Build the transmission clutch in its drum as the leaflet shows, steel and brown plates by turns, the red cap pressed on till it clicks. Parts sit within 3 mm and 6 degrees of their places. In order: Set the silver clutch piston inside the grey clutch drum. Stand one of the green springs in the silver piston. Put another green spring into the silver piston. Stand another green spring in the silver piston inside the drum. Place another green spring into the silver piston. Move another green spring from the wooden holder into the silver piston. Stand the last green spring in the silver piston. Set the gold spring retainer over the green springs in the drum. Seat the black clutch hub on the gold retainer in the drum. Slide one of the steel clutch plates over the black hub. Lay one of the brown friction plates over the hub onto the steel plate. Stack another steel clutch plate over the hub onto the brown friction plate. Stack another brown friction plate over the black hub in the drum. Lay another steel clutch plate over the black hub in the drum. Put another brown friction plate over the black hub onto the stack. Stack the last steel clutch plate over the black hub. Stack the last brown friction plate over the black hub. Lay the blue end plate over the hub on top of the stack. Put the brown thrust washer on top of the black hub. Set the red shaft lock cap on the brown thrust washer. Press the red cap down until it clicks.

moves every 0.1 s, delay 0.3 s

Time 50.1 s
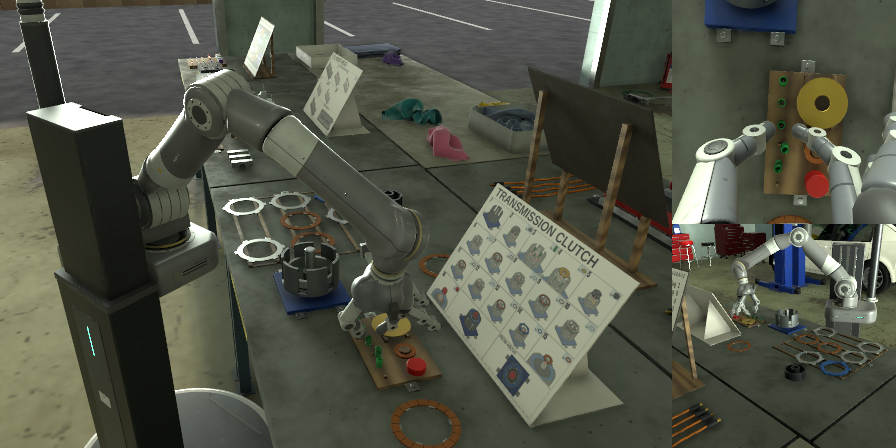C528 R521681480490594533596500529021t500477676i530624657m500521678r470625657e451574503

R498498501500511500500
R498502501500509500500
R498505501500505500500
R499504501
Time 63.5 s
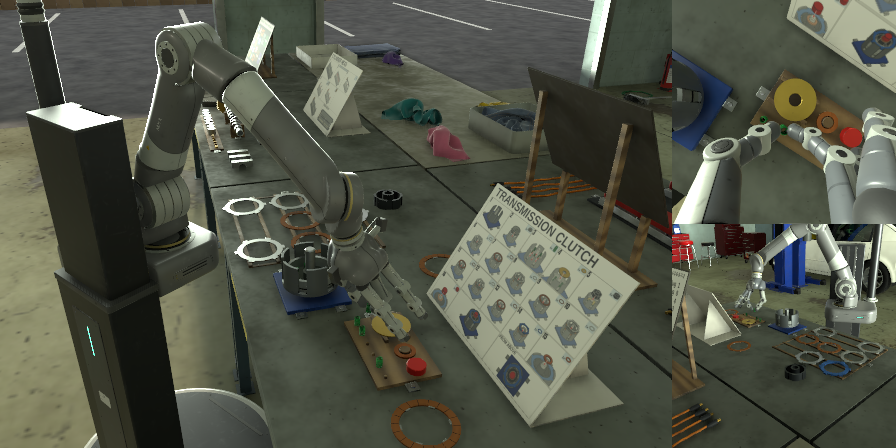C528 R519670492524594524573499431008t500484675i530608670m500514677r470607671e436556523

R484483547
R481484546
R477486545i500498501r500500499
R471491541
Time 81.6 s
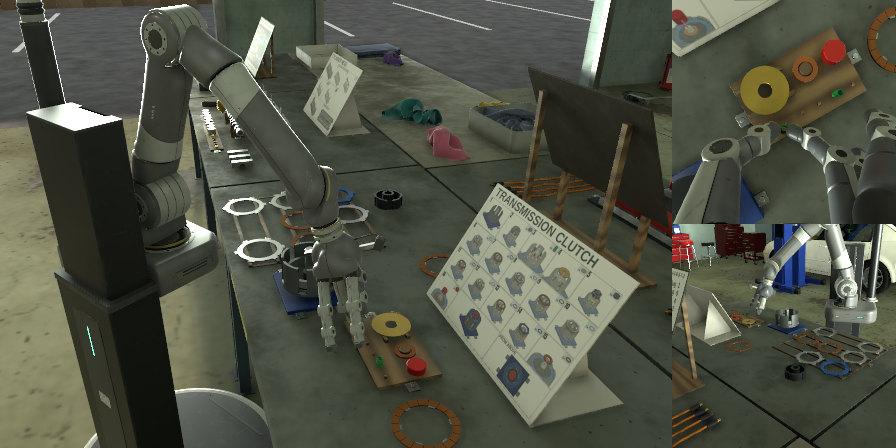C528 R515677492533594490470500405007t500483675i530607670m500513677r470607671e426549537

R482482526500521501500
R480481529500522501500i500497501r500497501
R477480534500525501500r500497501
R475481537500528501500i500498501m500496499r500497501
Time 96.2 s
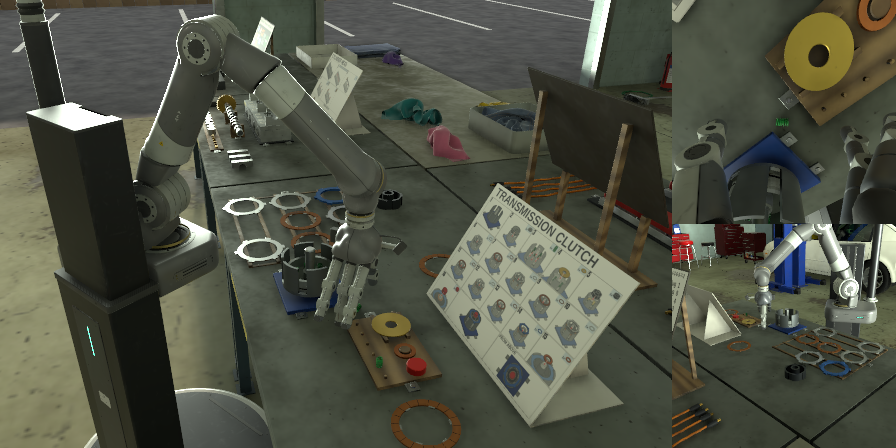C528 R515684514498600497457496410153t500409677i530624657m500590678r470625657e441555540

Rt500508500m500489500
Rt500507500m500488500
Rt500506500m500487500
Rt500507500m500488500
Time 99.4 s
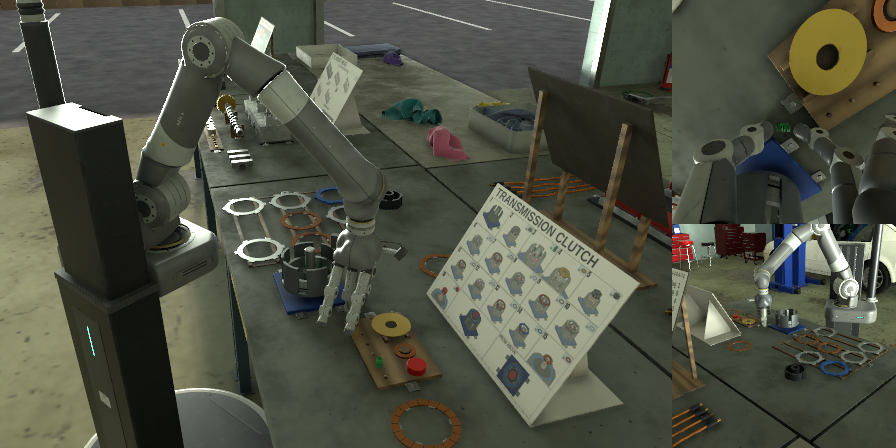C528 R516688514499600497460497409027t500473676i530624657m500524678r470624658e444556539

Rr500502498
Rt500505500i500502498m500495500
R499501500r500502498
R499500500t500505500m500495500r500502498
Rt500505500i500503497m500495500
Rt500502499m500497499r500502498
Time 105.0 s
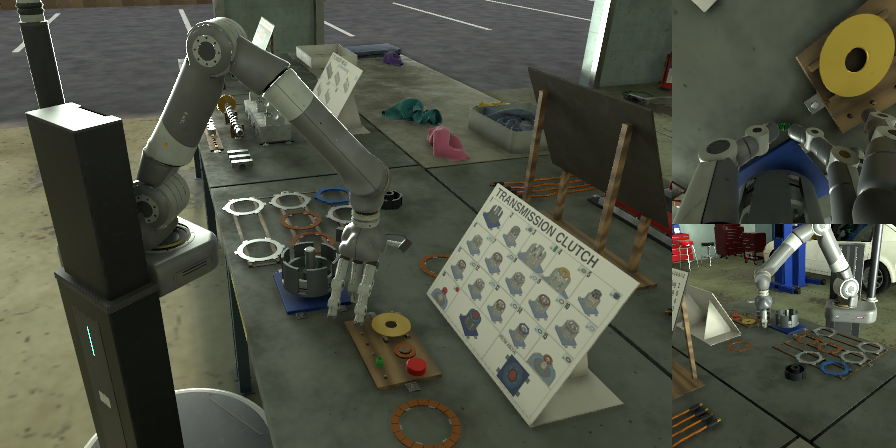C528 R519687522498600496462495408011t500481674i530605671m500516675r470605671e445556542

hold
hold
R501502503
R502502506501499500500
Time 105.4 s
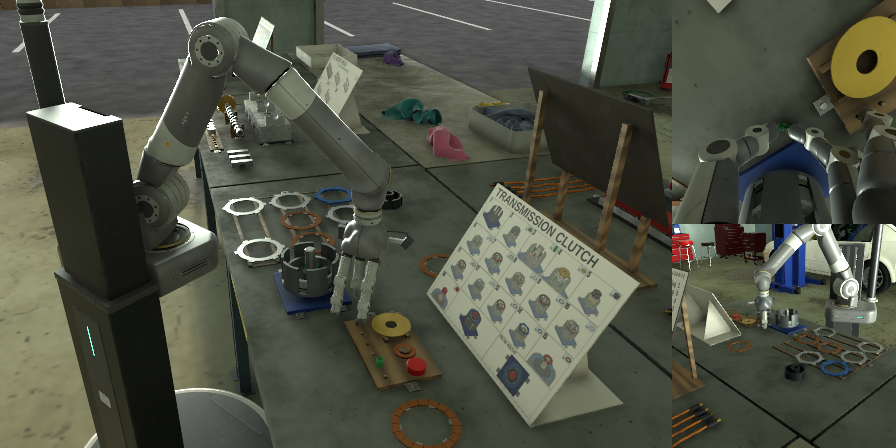C528 R520687524498600495463495407011t500481674i530604672m500516675r470604672e446556543

R503503509
R503503510500499500500
R503503511500498500500
R504503512
R504503512500499500500
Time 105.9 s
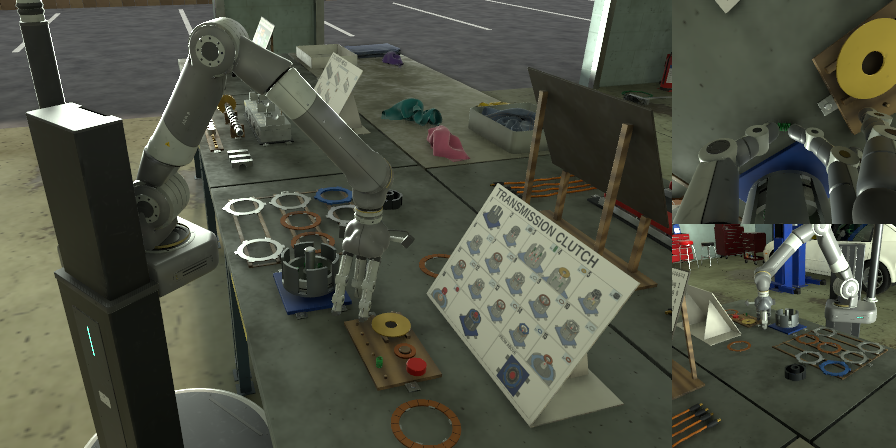C528 R520687526499600496464496407011t500481674i530604672m500516675r470604672e446556544

R503503512500498500500
R503503512
R504503512501499500500
R504502512501499500500
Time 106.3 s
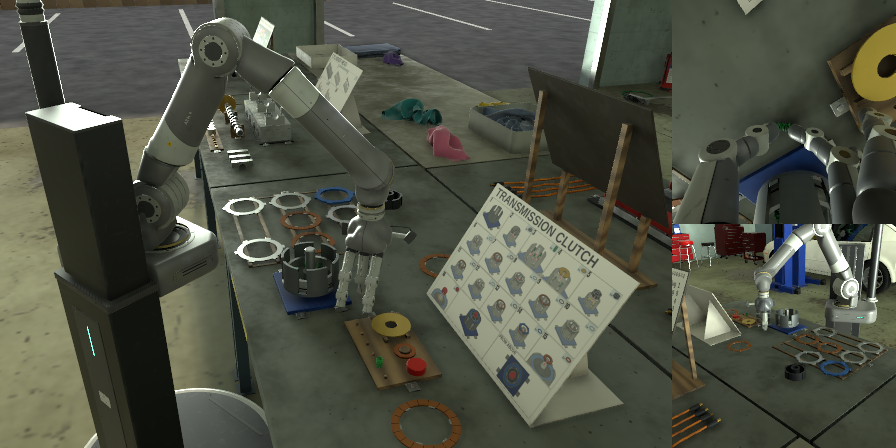C528 R522687530499600495465495406011t500481674i530604672m500516675r470604672e447557545

R503502512
R503503510500499500500
R502503508
R502502507501499500500
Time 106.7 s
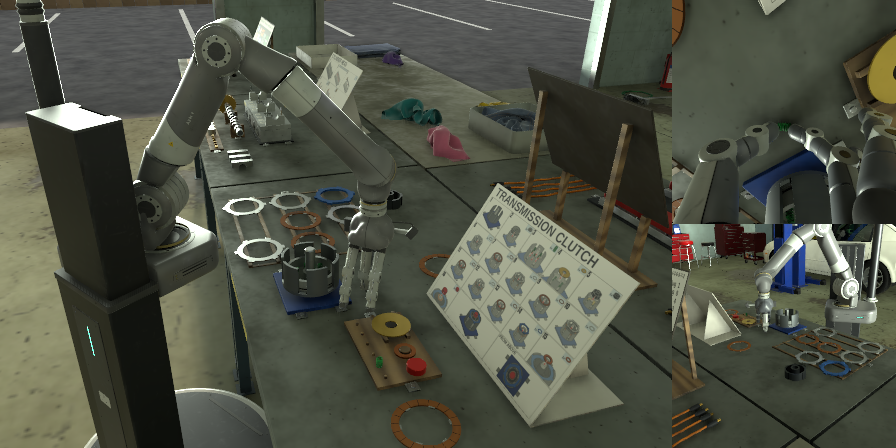C528 R524687535499600495467495406011t500481674i530604672m500516675r470604672e447557547

R502502506
hold
hold
hold
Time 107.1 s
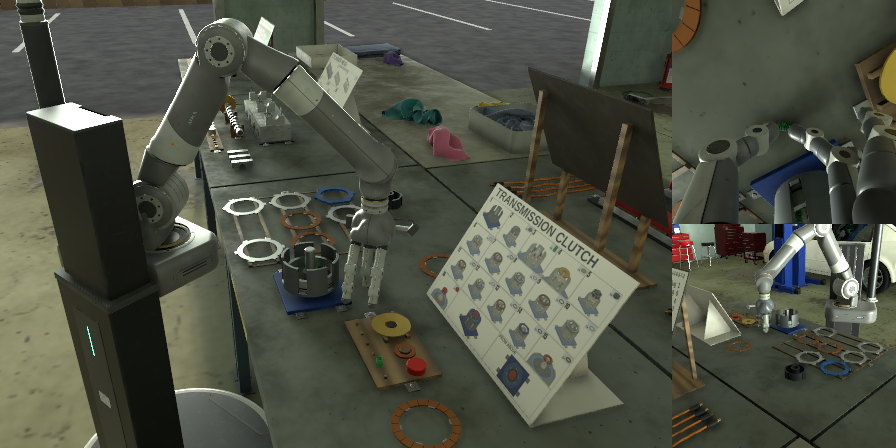C528 R525687538499600495469495405011t500481674i530604672m500516675r470604672e448557548

R500501501m500499500
R500500501m500499500
R500498501t500498500m500502500
R500495500t500497500m500503500
R500488500t500495500i500501499m500505500r500501499
R500482500t500494501i500511493m500506501r500511493
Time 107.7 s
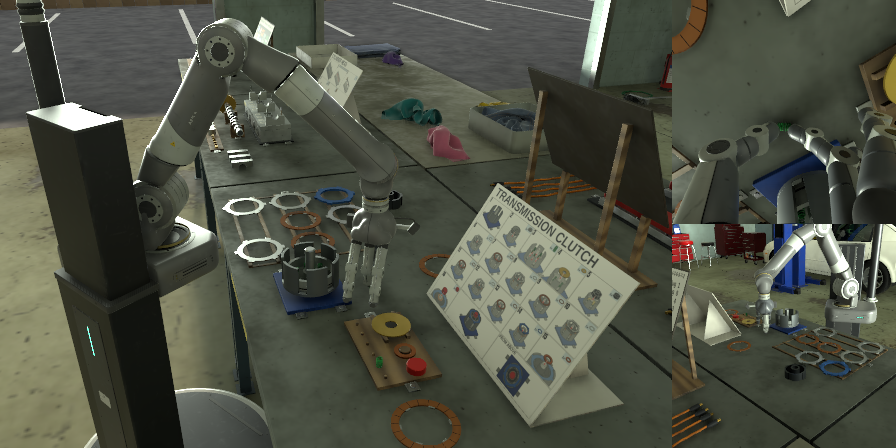C528 R525687539499600496469496405011t500481674i530604672m500516676r470604672e448557548

R500478500t500495501i500515490m500506502r500514491e490495497
R500478500t500496501i500515489r500515489
R500486499t500497501i500510492m500503501r500511492
Ri500507495m500502501r500507494
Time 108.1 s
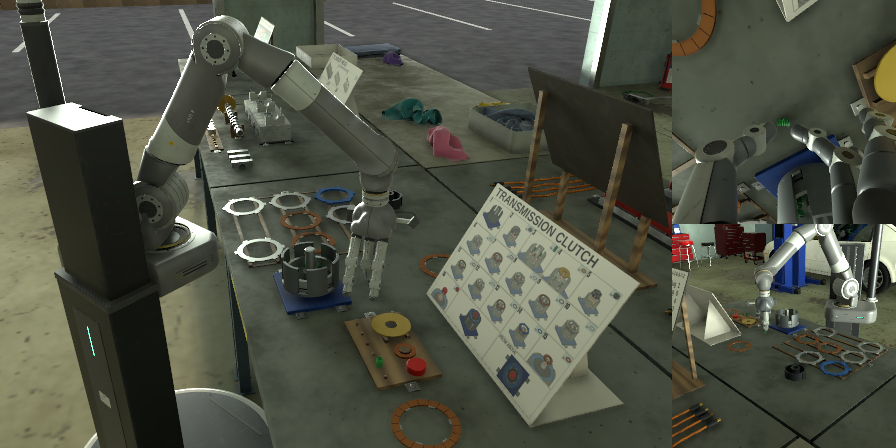C528 R525682539499600496469496405020t500477674i530606670m500520676r470607670e445556548

Ri500504497
R500500500r500501499
Rt500499500m500501500r500505496
Rt500490504m500509503r500505496
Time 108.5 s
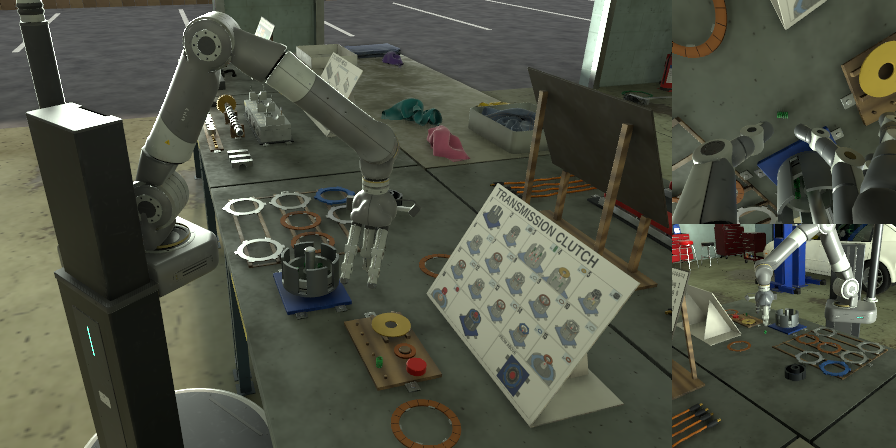C528 R525676539499600496469496405028t500473676i530623659m500525678r470624658e442554548

Rt500469507m500530506
Rt500449504i500501499m500548503
Rt500446497m500548498r500501499
Rt500464494m500536494
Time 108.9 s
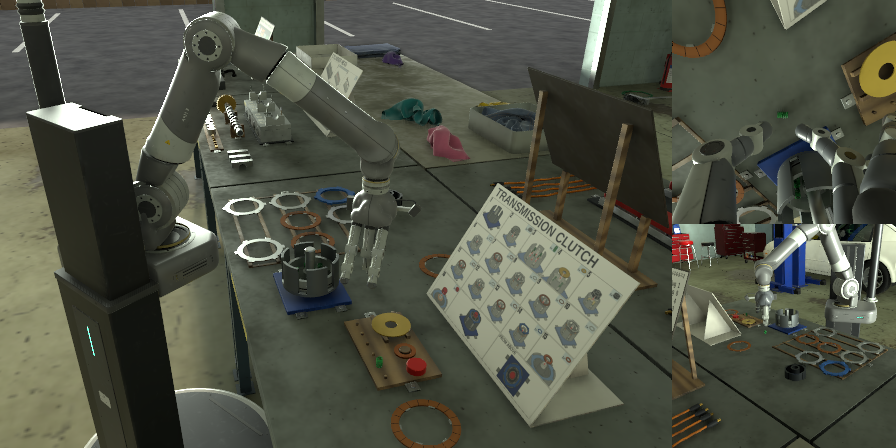C528 R525676539499600496469496405034t500471677i530624657m500528679r470624657e442554548

Rt500480494
Rt500490496
hold
Rt500502499m500497500
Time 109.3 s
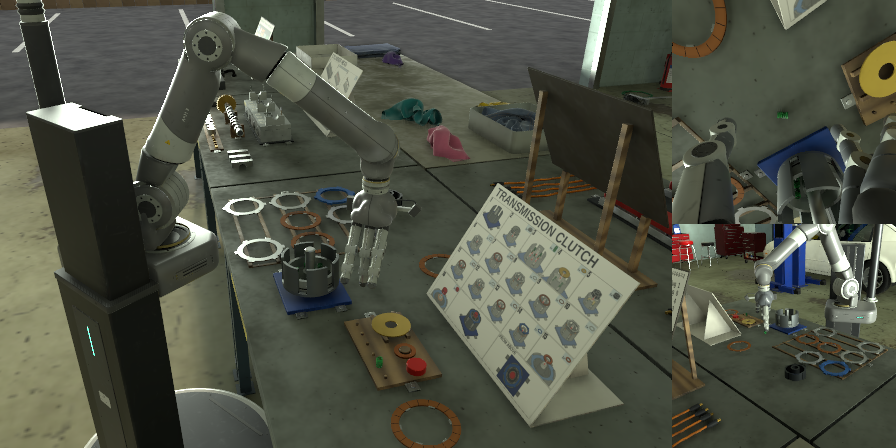C528 R525676539499600496469496405143t500416680i530625657m500583681r470623658e442554548

Rt500511500m500489500
Rt500511499m500489499
Rt500510499m500490499
Rt500508499m500490499
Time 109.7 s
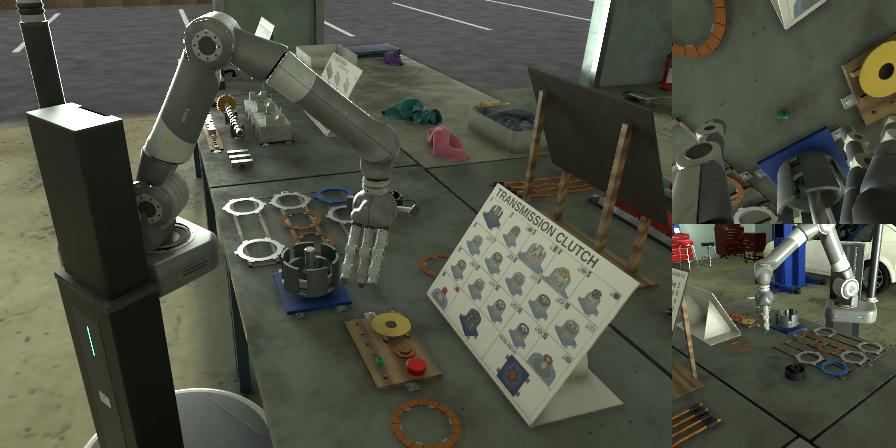C528 R525676539499600496469496405153t500409676i530625657m500589679r470623658e442554548

Rt500507500m500488500
Rt500506500m500488500
Rt500507500m500487500
Rt500507499m500488500
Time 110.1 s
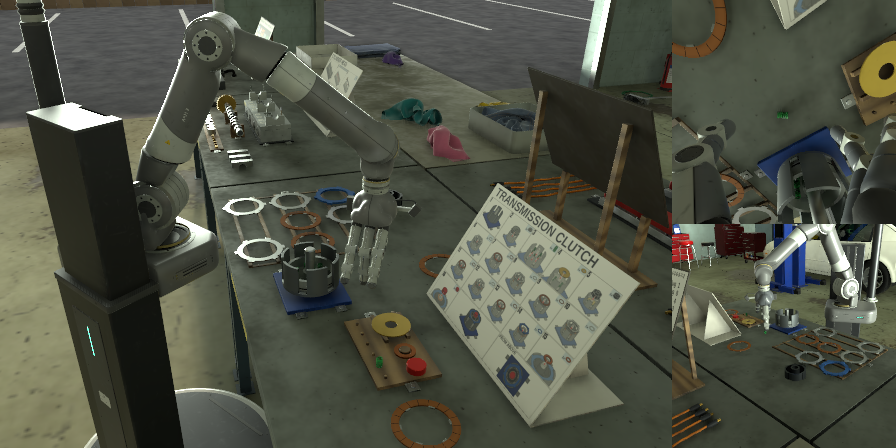C528 R525676539499600496469496405128t500423676i530625657m500574678r470623658e442554548

Rt500508499m500488500
Rt500508500m500488499
Rt500509500m500488494
Rt500510500m500488488
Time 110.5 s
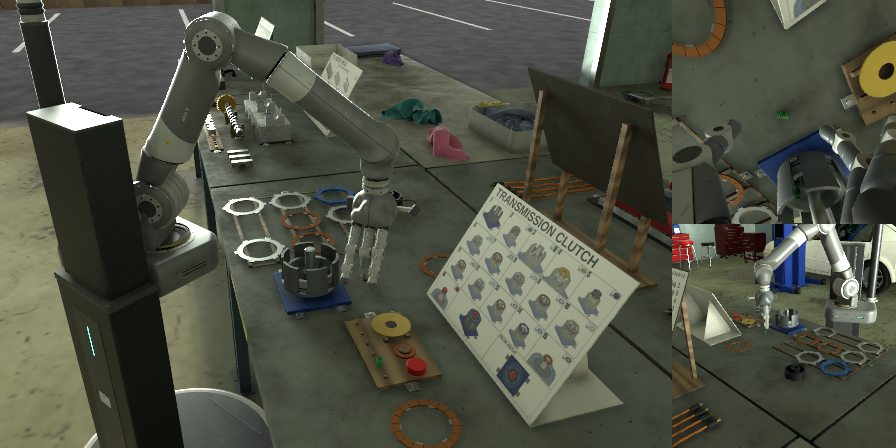C528 R525676539499600496469496405104t500431676i530625657m500558678r470623658e442554548

Rt500510500m500487484
Rt500510500m500489489
Rt500509498m500489494
Rt500512491m500491499
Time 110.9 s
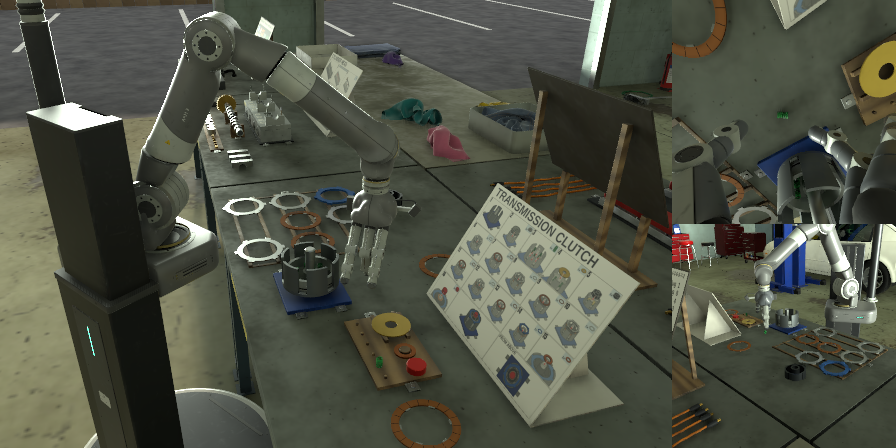C528 R525676539499600496469496405078t500440676i530625657m500541671r470623658e442554548

Rt500512486m500494499
Rt500512485m500495500
Rt500511490
Rt500508495
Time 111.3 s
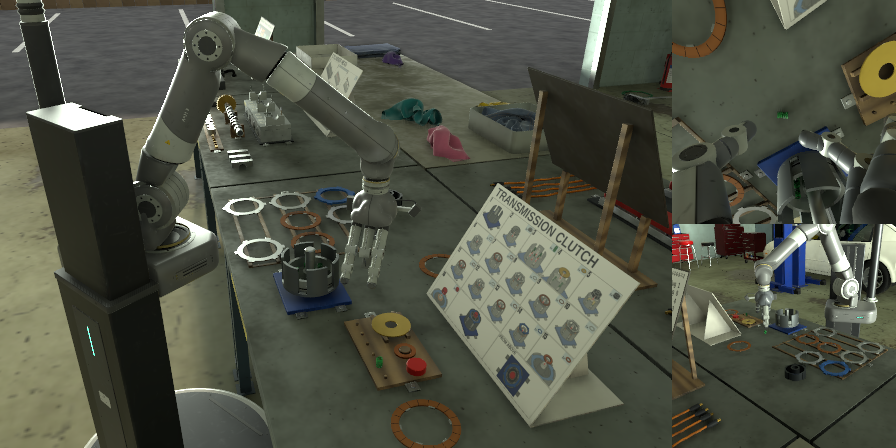C528 R525676539499600496469496405051t500453673i530625657m500527660r470623658e442554548

Rt500506499
Rt500505500
Rt500507501
Rt500504500i500499501m500497499r500501499
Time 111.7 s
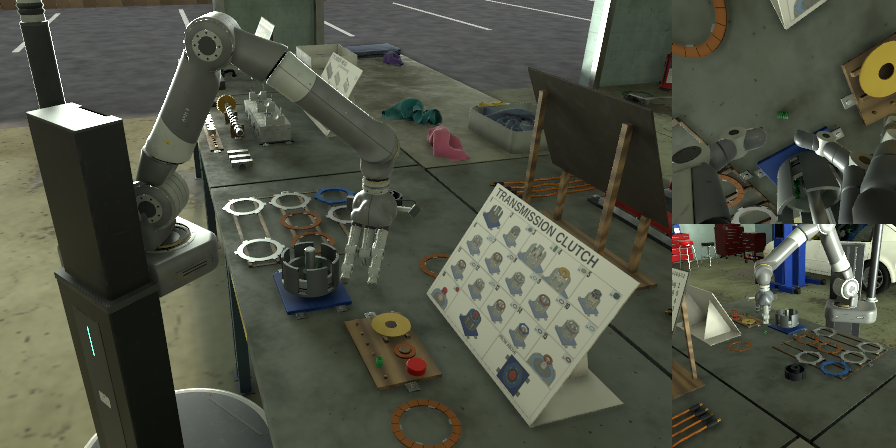C528 R525676539499600496469496405032t500468658i530625657m500523660r470623658e442554548

Rm500499500
R500500500500499500500t500501499m500497499r500501499
R500500500500497501500t500501500m500501500r500502498
R500500500500495501500t500501500i500500499r500503497
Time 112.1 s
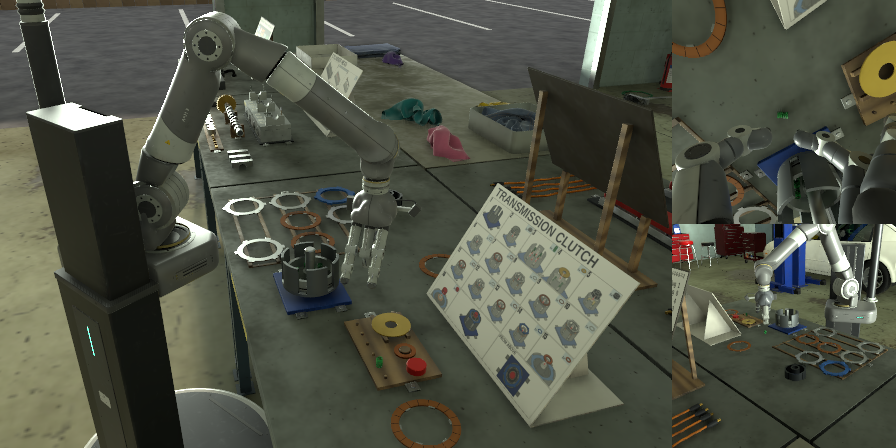C528 R525676539499600496469496405025t500474658i530625657m500522660r470623658e442554548

R500500500500494501500
R500500500500494501500i500501499
R501500500500494501500
R500500500500494501500
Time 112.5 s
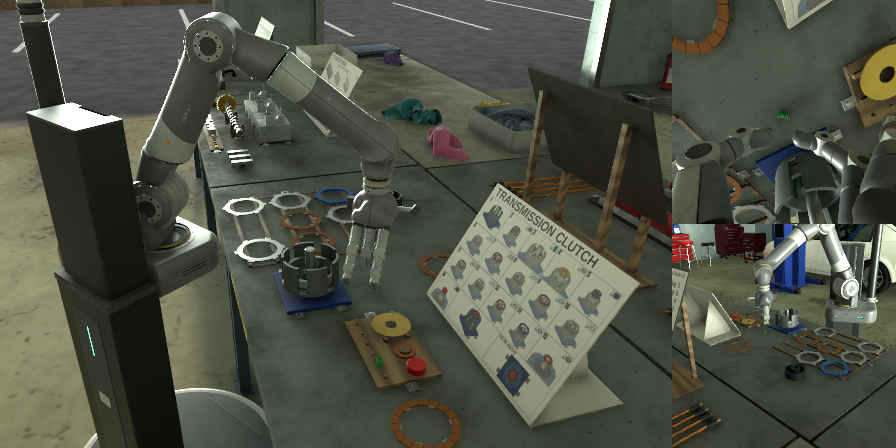C528 R525676539498600496473496404023t500475658i530624658m500521660r470622659e443554548

R500500500501489501500
R500500500501484502500
R501500500500483502500
R500500501500483502500
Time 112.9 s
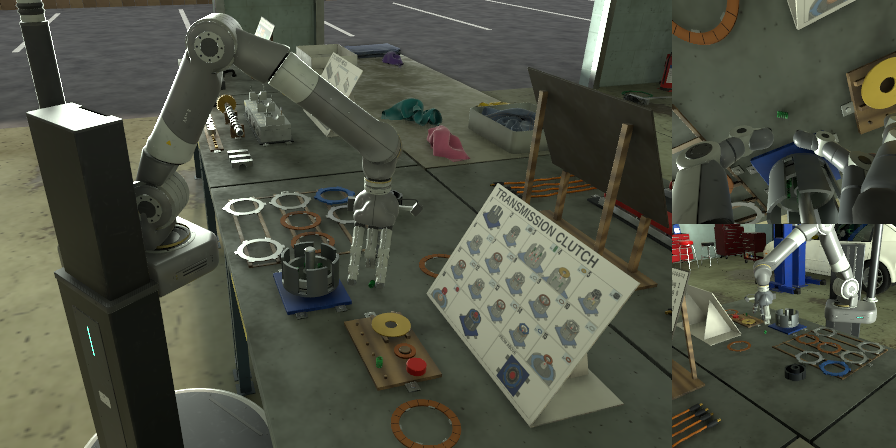C528 R525676539497600496482495402023t500475658i530625656m500522660r470622659e443555547

R499500501500482503500
R500500500499482503500
R501500500499482502500
R500499500499482502500
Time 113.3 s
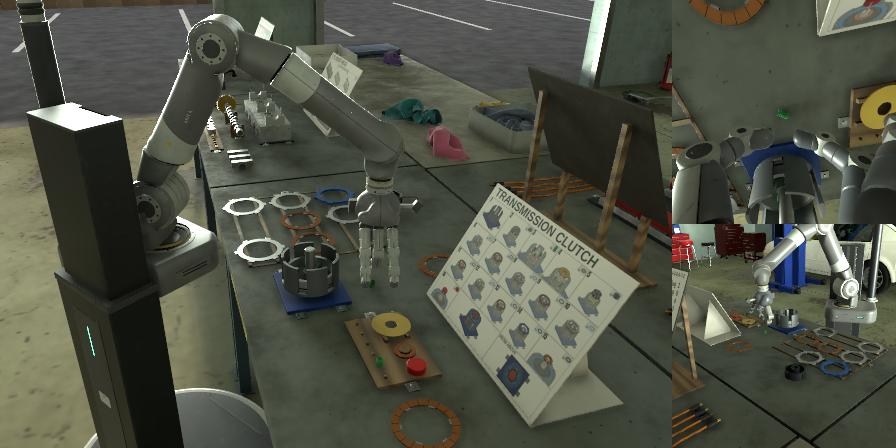C528 R525676539495600496508496400023t500475658i530625657m500522660r470622659e444555546

R500500500499483503500
R501500500499483503500
R500500501499482502500
R499500500499482502500e500500496
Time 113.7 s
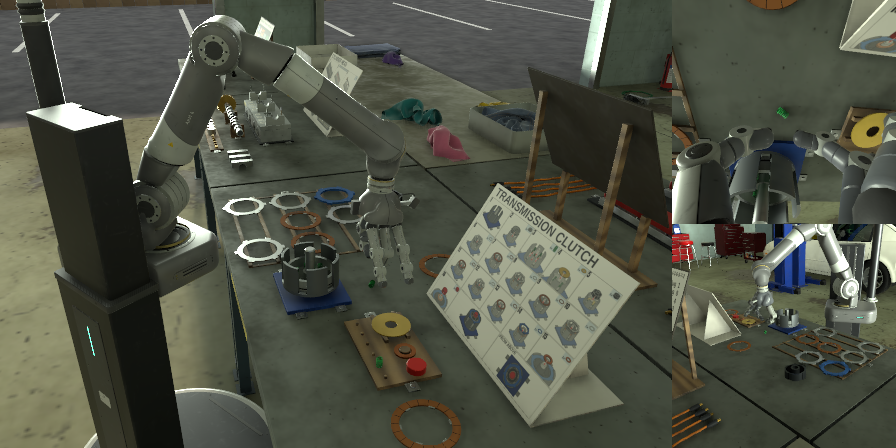C528 R525676539493600493536496407023t500475658i530625657m500522660r470622659e445556546

R500500501499482502500
R501501500498482502500
R500501501498483502500
R499500501498483502500
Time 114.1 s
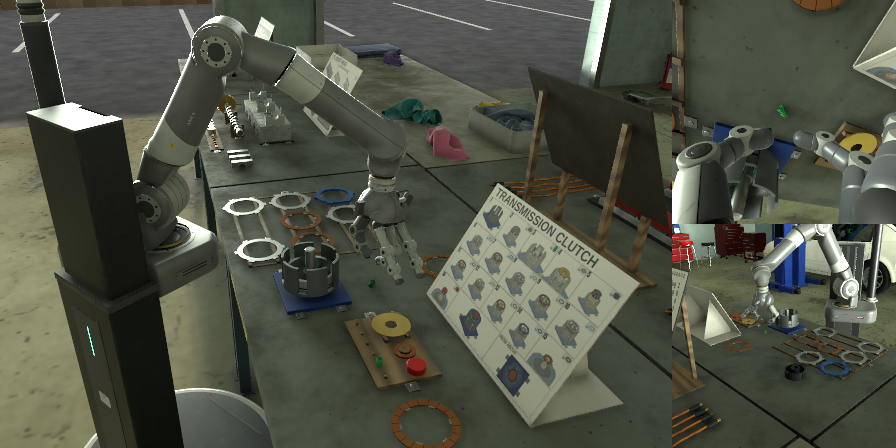C528 R525676539492599489561496421023t500475658i530625657m500522660r470622659e446556545

R499500500498482501500
R500500501498482501500
R500500501498482501500
R500502500498484501500
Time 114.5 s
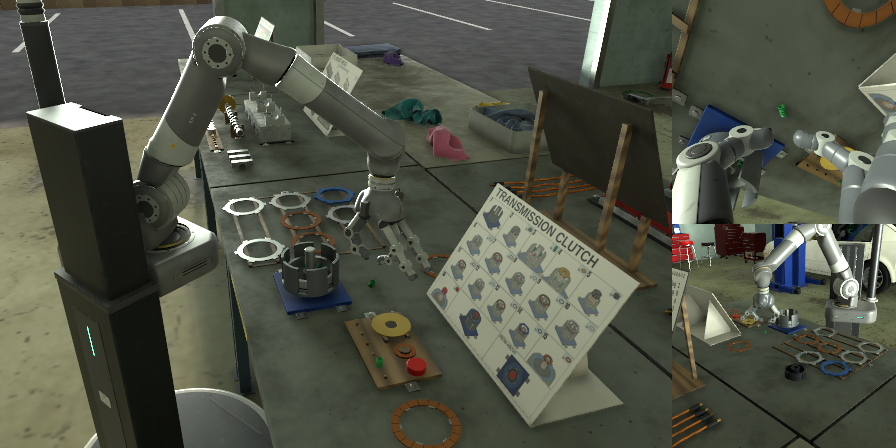C528 R525676539493598484580497441023t500475658i530625657m500522660r470622659e446556545

R500511500498491500500
R501521501499497500500
R501524501
R500521500
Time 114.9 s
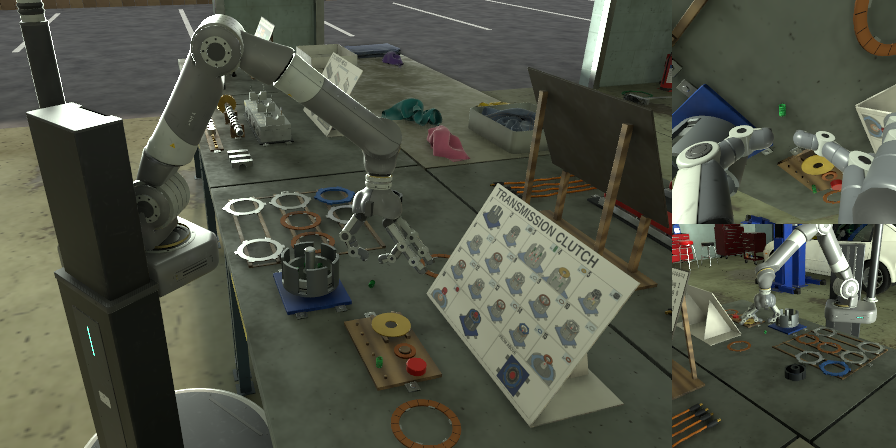C528 R525677539496598480594497465023t500475658i530625657m500522660r470622659e445556546

R499511500
hold
hold
R500500500
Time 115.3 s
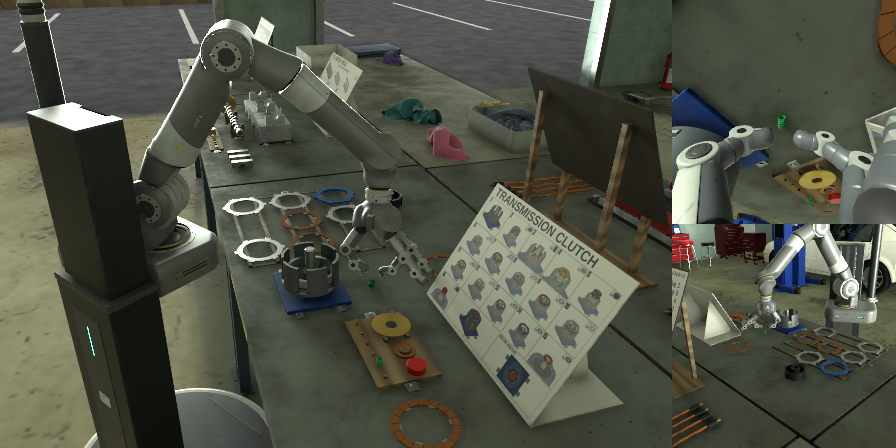C528 R526686540496598479595497467023t500475658i530625657m500522660r470622659e450559546

hold
R500503500
R500508501500501500500
R500511501
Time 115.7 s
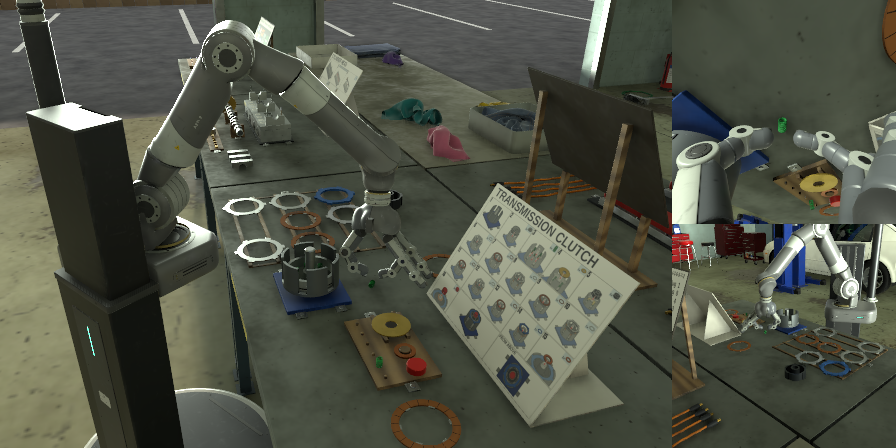C528 R526687540496598479594497467023t500475658i530625657m500522660r470622659e450559546

R500510501
R500507501
R500506500e503503495
R500506500e503502495
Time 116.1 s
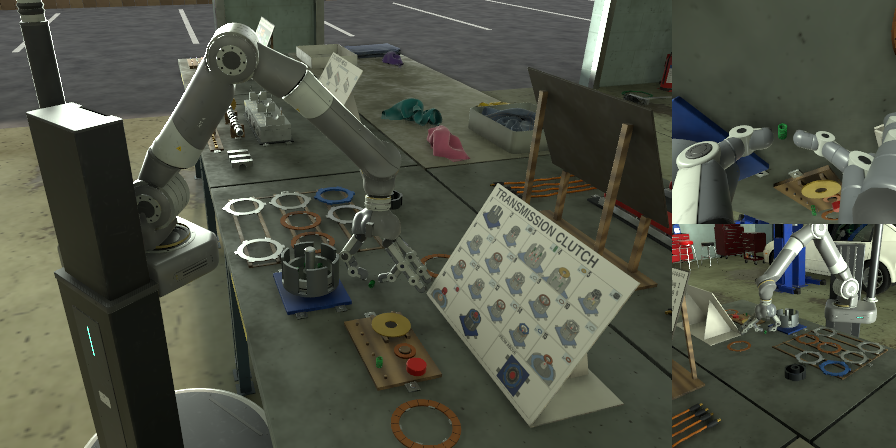C528 R526690540496598479594497466023t500475658i530625657m500522660r470622659e452560546

Re502501499
hold
Rt500500501
hold
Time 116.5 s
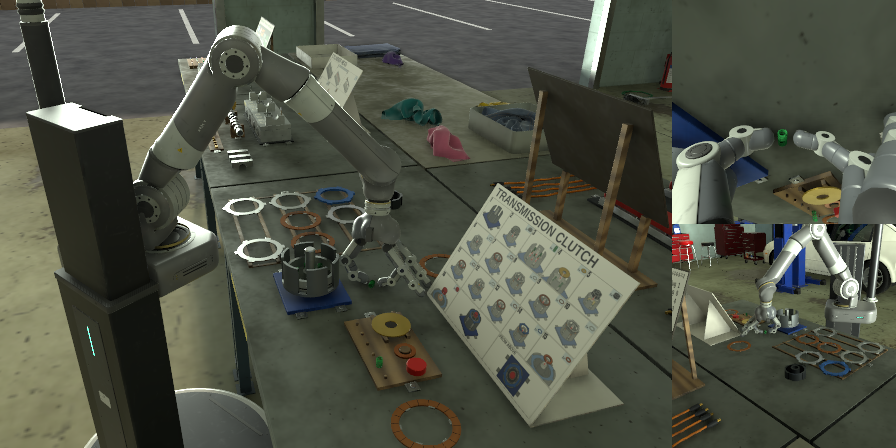C528 R526693540496598479594497466023t500476657i530625657m500522660r470622659e454561545

Rt500504501m500495500r500502498
hold
Rt500504500m500495500
Rt500503500m500495500r500503497
Rt500503500m500495500
Rt500503501m500495500
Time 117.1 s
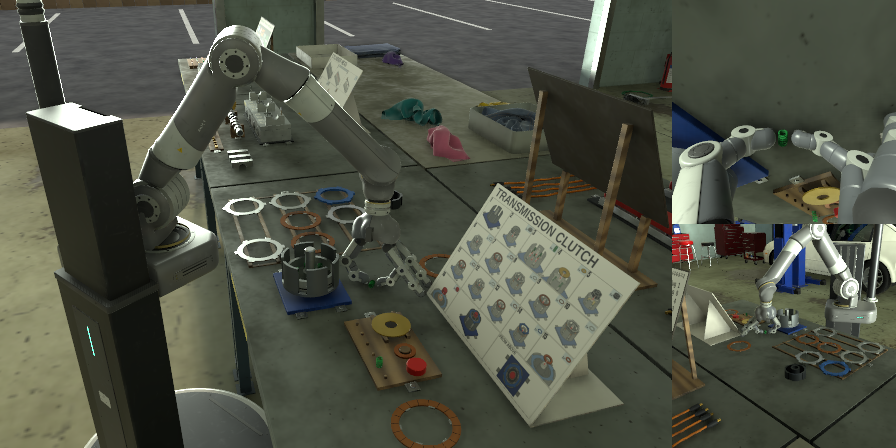C528 R526693540496598479594497467017t500478657i530625657m500519660r470622660e454561545

Rt500503501m500495500
Rt500499500m500499499
Rt500500499i500495504m500496497r500501499
Rt500501499i500493506r500497503
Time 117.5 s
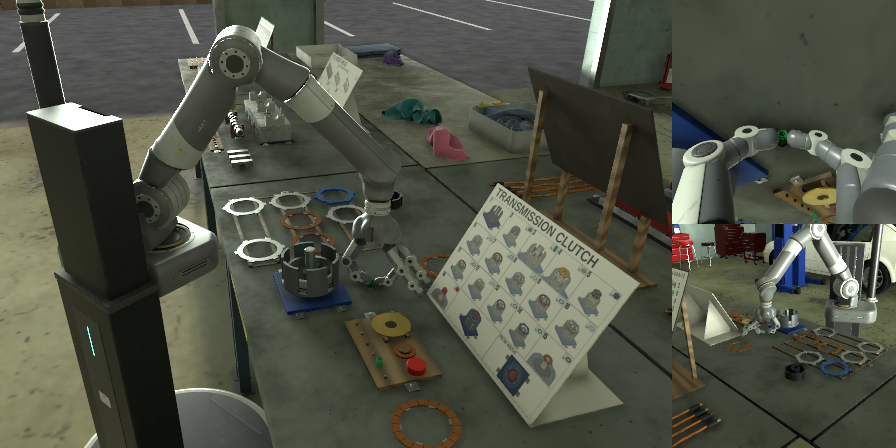C528 R526693540496598479594497467008t500482657i530625657m500513660r470621661e454561545

R500499500t500502499i500492506m500495498r500495504
R500495500i500492506r500494504
R499492500t500503499i500492506r500495504
R500491500i500492505m500497499r500494504
R500491500i500493505m500498500
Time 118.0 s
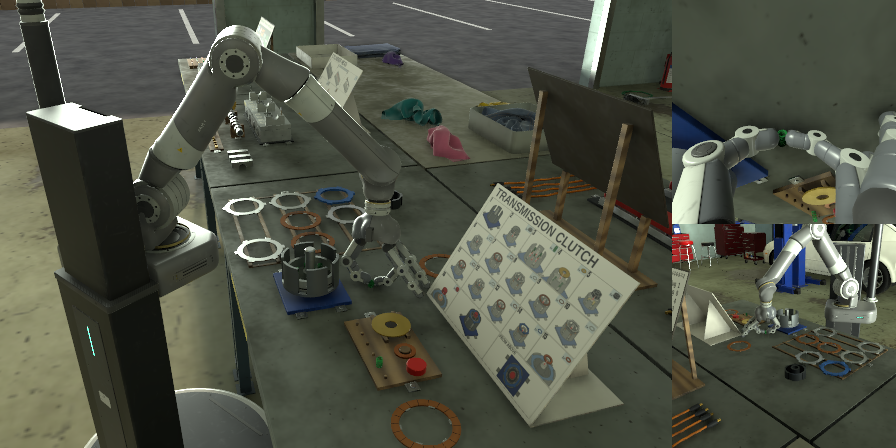C528 R526693540496598479594496467006t500482657i530620660m500511659r470617664e454561545

R500491500t500502500m500499500r500499500
R500491500r500500499
R500491500i500500501m500497499r500499500
R500492500t500502499i500501499r500499500
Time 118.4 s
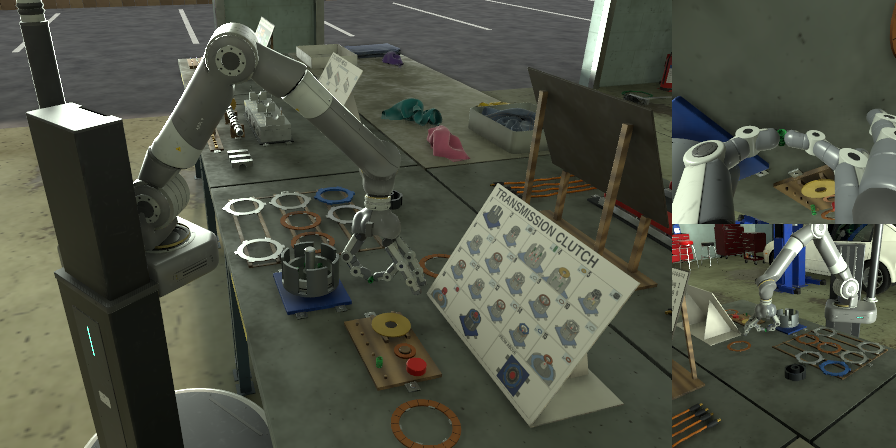C528 R526689540496598479594496467005t500482657i530610667m500511660r470609669e452560545

R500492500
R500491500i500501499r500502499
R500491500
R500492500
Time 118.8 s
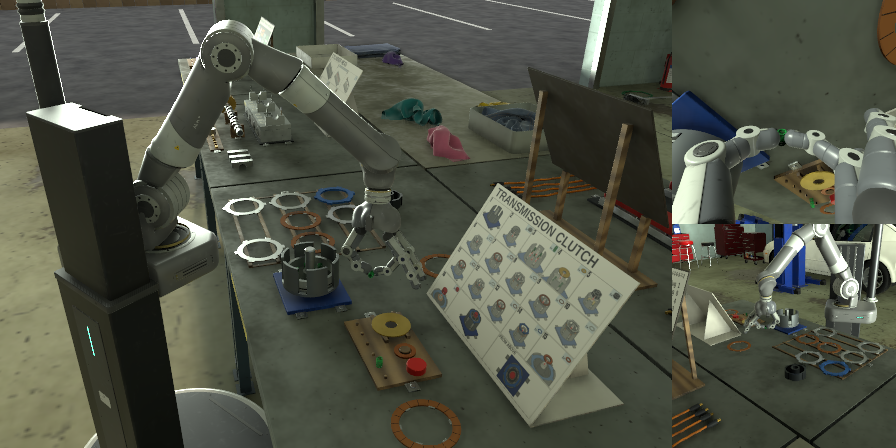C528 R526685540496598479594496467005t500483658i530609669m500511660r470608669e450558546

R500492501
R500491501
R500491502
R500492502
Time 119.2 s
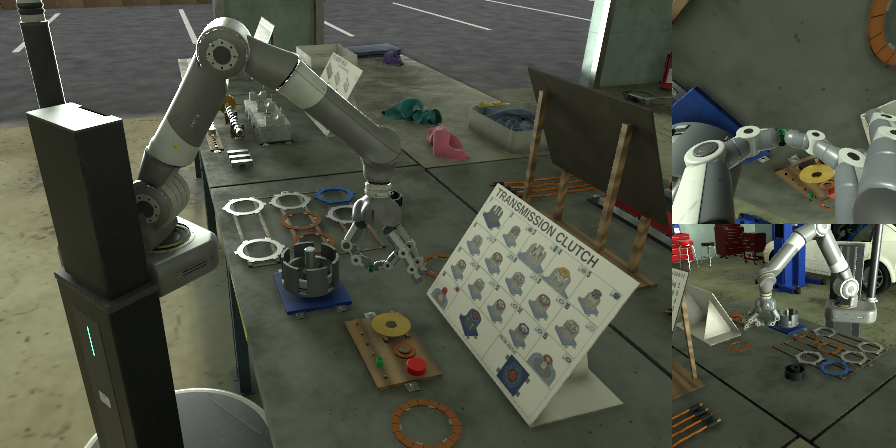C528 R526681540496598479594496467005t500483658i530610668m500511660r470611668e448557546

R500492503
R500492504
R499493504
R499494504502499499500
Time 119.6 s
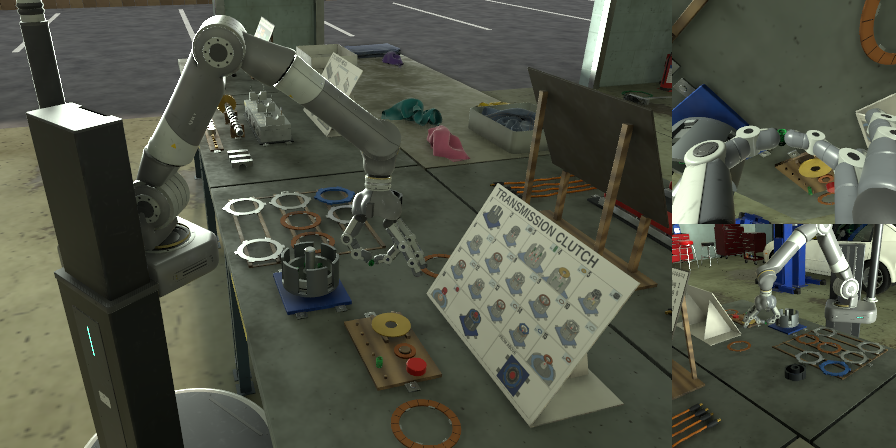C528 R526678541496598479594496467005t500483658i530610668m500511660r470611668e446556546

R499494505505496498500
R497495505511491497500
R497496504519484495500
R498496504523481494500
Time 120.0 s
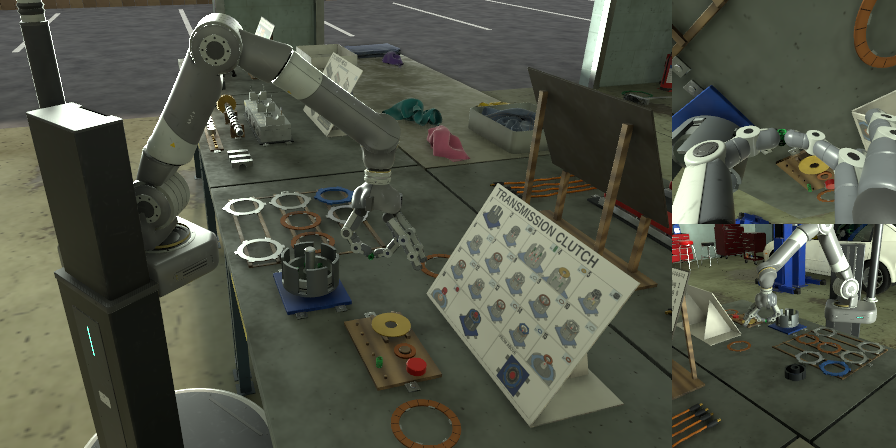C528 R526674543497598480594496467005t500483658i530610668m500511660r470611668e444555547

R498497505524481495500t500503499i500499501r500499501
R499499507524480497500i500497502m500496498r500497502
R500500508526480499500i500495503r500495503e511511463
R500501509527479501500t500503498i500495503m500495498r500494503e520519456
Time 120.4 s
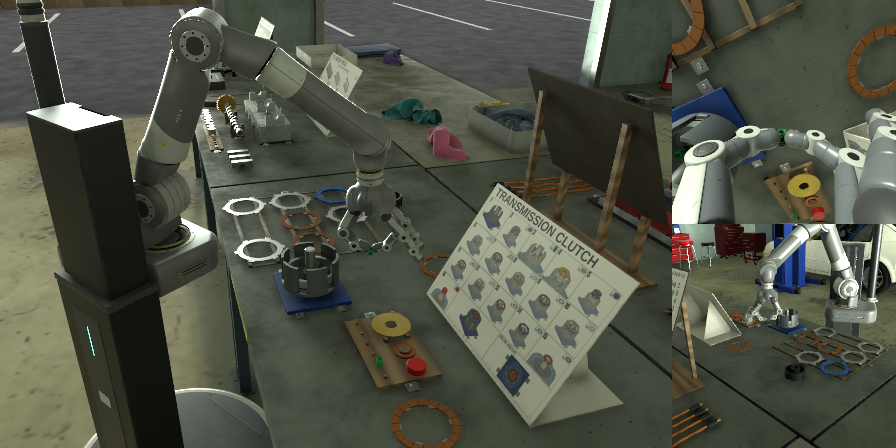C528 R525672545506600504599495487005t500483658i530610668m500511660r470611668e436552541

R500503509528478503500i500494503r500494503
R501505511528478505500r500495503e538537456
R501507511528478508500i500496502e547544468
R501508510526478510500e553550481
